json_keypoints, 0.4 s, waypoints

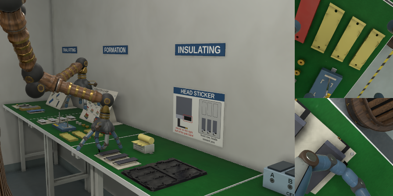R 503 20 36, -15 1 -99, -26 97 5, 0, tips 0 -8 163, 132 0 168, 0 8 163, -134 0 167. L 479 471 221, 0 0 -100, 0 -100 0, 195, tips 0 110 179, 110 0 179, 0 -110 179, -110 0 179. Camera 168 -1693 591, 34 93 -15, 94 -34 0
{"right": {"points": [521.5, 18.5, 154.9, 505.7, 10.1, 35.9, 500.5, 29.4, 36.9], "thumb": [0.0, -7.8, 163.1], "index": [131.6, 0.0, 168.3], "middle": [0.3, 8.1, 163.1], "ring": [-134.2, 0.0, 166.9]}, "left": {"points": [478.9, 470.7, 341.4, 478.6, 362.9, 221.5, 478.7, 578.3, 221.3], "thumb": [0.0, 109.8, 178.8], "index": [109.8, 0.0, 178.8], "middle": [0.0, -109.8, 178.8], "ring": [-109.8, 0.0, 178.8]}}

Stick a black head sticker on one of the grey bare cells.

{"right": {"points": [519.8, -1.8, 153.0, 508.2, -5.1, 33.1, 502.9, 14.3, 34.8], "thumb": [0.0, -6.8, 161.1], "index": [132.4, 0.0, 168.0], "middle": [0.3, 4.1, 160.5], "ring": [-131.2, 0.0, 168.9]}, "left": {"points": [478.6, 470.5, 341.5, 478.3, 362.9, 221.5, 478.5, 578.3, 221.6]}}
